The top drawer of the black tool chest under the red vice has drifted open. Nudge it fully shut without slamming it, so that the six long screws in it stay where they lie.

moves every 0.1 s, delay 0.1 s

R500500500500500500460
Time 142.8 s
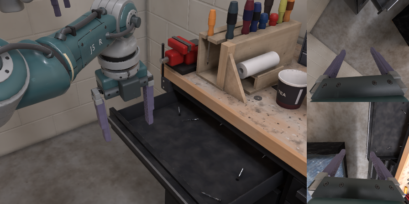C534 R488597371503599512588492546080e458537316 L428581505508600499489500401080e368523500

R500503504501501498460
R499509510503501495460
R498517518506502491500
R498524525508504488460
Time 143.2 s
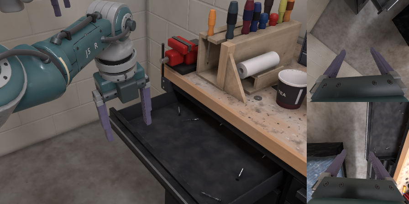C534 R488601375510598516588484544063e455540317 L428581504508600499489500401080e368523500

R497527529510505486460
R497527531510505485460
R497527530510504485460
R498527530510504485464
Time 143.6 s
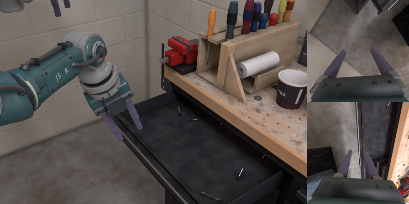C534 R488612387531591527585461534027e442550323 L428581505508600499489500401080e368523500

R498523526509504486500
R497518521507503489500
R498511513504502493500
hold
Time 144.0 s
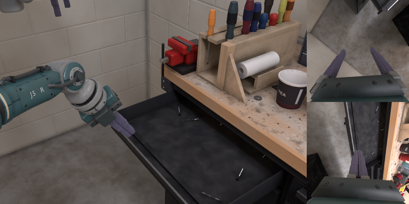C534 R487620396546582533579445526000e430555331 L428581505508600499489500401080e368523500

hold
hold
hold
R500501500 L500501500
R500505500e503504498 L500504500e500504500
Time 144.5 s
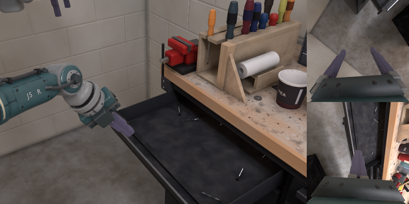C534 R487620396547582533579445526000e430555331 L428581504508600499489500401080e368523500

R500511500e503511498 L500511500e500511500
R500519499e502518498 L500519500e500519500
R500525500e500522500 L500525500e500523500
R500528500e499524502 L500528500e500525499
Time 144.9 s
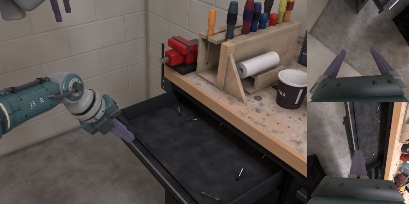C534 R487627396547582533579445526000e431561331 L428588504508600499489500401080e368529500

R500525501e499523501 L500525500e500524500
R500521500e500522500 L500522500e500522500
R500521500e500521499 L500521500e500521500
R500522500e500521500 L500521500e500521500
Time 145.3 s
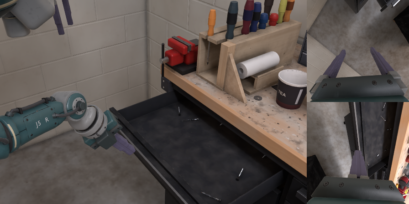C534 R487637396547582533579445526000e430571331 L428598504508600499489500401080e368539500

R500522500e500521500 L500521500e500521500
R500520500e500521499 L500521500e500521500
R500520500e500521499 L500521500e500521500
R500519500e500521499 L500519500e500521500
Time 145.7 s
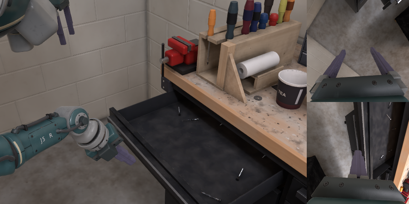C534 R487646396547582533579445526000e431579331 L428607504508600499489500401080e368548500

R500514500e500519498 L500514500e500519501
R500507500e500511498
Re500504499
hold
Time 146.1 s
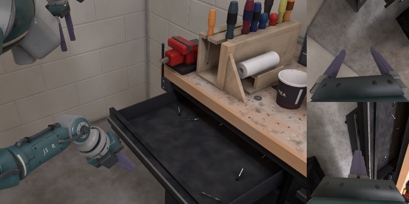C534 R487649396547582533579445526000e431585331 L428610504508600499489500401080e368553500

R500501500 L500501500
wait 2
R503501502501500500500
R507501504
R510501506
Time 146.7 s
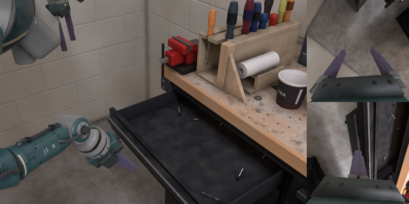C534 R488650396547582534579444526000e432585331 L428610504508600499489500401080e368553500

R511501507
R509502506
R506501505
R504500504
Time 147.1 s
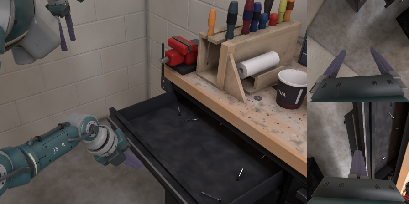C534 R492650399547582534579444526000e435587334 L428610504508600499489500401080e368553500

R504500503
R505500503
R508500504501500499500
R510500506
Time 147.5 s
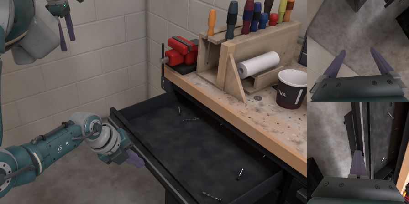C534 R493650400546582534579445526000e436587335 L428610504508600499489500401080e368553500

R510500506
R511500506500500499500
R512500507
R513500508501500498500
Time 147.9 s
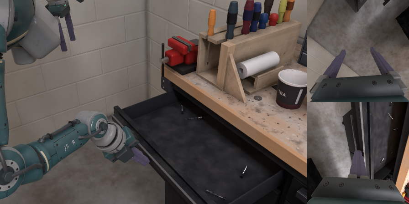C534 R497650402547581535579444526000e438588337 L428610504508600499489500401080e368553500

R514500509
R515500509
R516500510501500499500
R518500511501500498500e513502510
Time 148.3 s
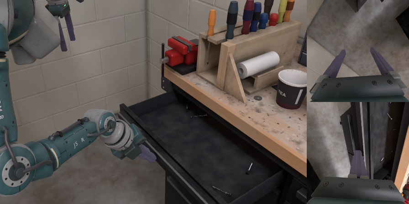C534 R502650406548580536578442525000e442590341 L428610504508600499489500401080e368553500

R519500512e514502511
R519500512501501498500e513502512
R520500512
R521500513501500498500
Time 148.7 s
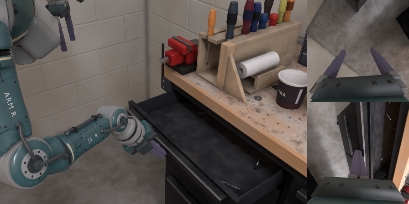C534 R509651410550579536577440524000e448590346 L428610504508600499489500401080e368553500

R523500515501500498500
R523500515502500498500
R522500515502500498500
R522500514
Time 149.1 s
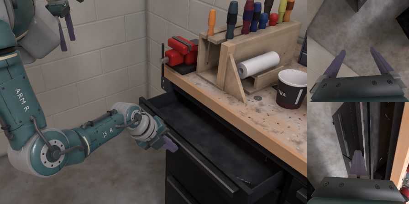C534 R518651416551577538575438523000e454590352 L428610504508600499489500401080e368553500

R521500514501500498500
R520499513
R518499512501500498500
R517499512
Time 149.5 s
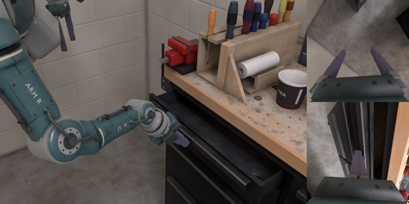C534 R526651421553576539574437523000e459589359 L428610504508600499489500401080e368553500

R517499511501501498500
R516499511
R515500510501500499500
R513500509502500499500
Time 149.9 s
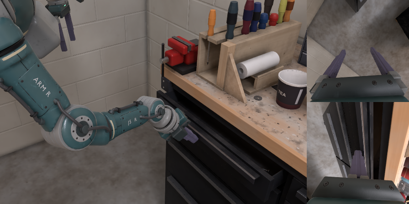C534 R533651425554574539573435522000e464587366 L428610504508600499489500401080e368553500

R512500508
R510500507501500499500
R510499506
R508499505500500499500
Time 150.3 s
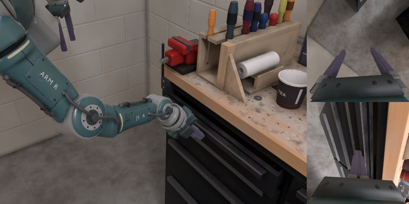C534 R537651428555573541572434521000e467585370 L428610504508600499489500401080e368553500

R508499505
R508499505
R507499504501500499500
R506499503
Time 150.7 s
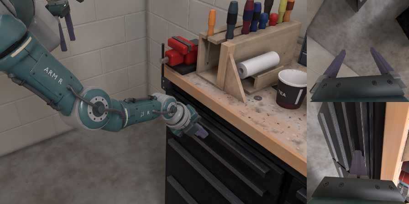C534 R540651430555573541572434521000e469583373 L428610504508600499489500401080e368553500

R505499503
R505499503
R505500503
R504501503
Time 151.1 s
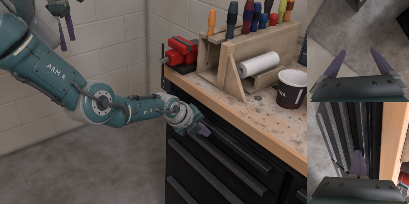C534 R542650431556572541571433520000e471581375 L429610504508600499489500401080e368553500

R503501503
R502500501
R501500501500500499500
hold
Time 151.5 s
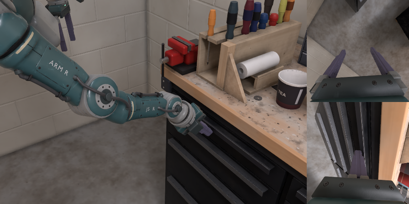C534 R543651432556572541571433520000e472580377 L428610504508600499489500401080e368553500

hold
hold
R496499497500500501500
R490498493500500501540
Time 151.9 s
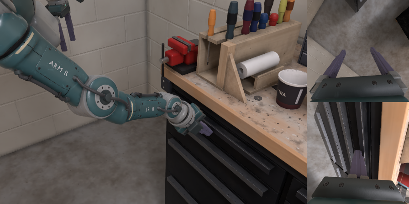C534 R543651432556572541571432520000e471581376 L428610504508600499489500401080e368553500

R482496487499500502540e487515471
R476494483498500502540e483515467
R473493482498500502540e481513467
R472494482499500502540e481510470
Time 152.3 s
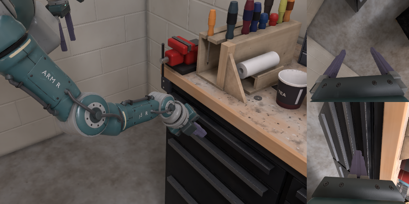C534 R535648427555574540573435522000e464587364 L429610504508600499489500401080e368553500

R473494482499500502540
R474493482499500502540
R474493483499500501540
R475493484499500501540
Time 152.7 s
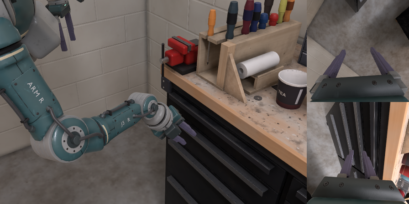C534 R524646419553576539574437522036e456590353 L428610504508600499489500401080e368553500

R479495486498500502539
R486496490
R492498495
R497500498
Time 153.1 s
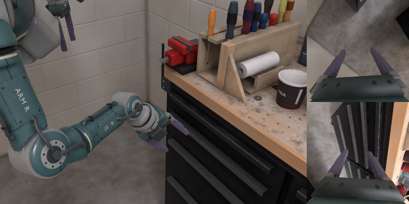C534 R516644414551577537576439523072e452590348 L428610504508600499489500401080e368553500

hold
hold
hold
hold
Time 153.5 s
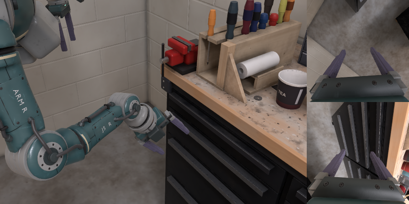C534 R515644414551577537576439523080e451590348 L428610504508600499489500401080e368553500

hold
hold
hold
hold
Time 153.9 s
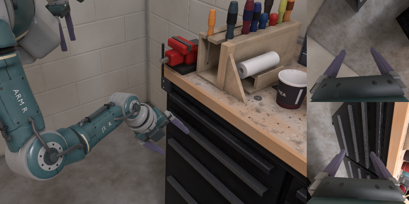C534 R515644414551577537576439523080e451590348 L428610504508600499489500401080e368553500

hold
hold
hold
hold
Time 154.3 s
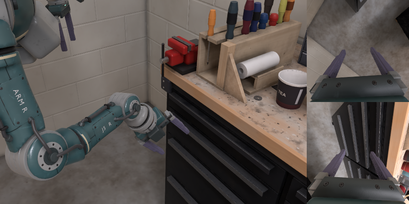C534 R515644414551577537576439523080e451590348 L428610504508600499489500401080e368553500

done
